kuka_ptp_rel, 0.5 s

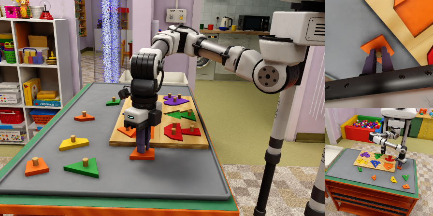R joints 44 101 -91 124 -81 84 110, 622 123 35, 0 0 -100, -52 -85 0, 13. Torso joints 547. Base. Camera 590 780 388, -2 -94 -34, -100 1 4

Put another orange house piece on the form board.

PTP_REL {A1 4.07, A2 2.69, A3 5.47, A4 -0.13, A5 5.17, A6 2.95, A7 -3.28}
GRIP(0.0)
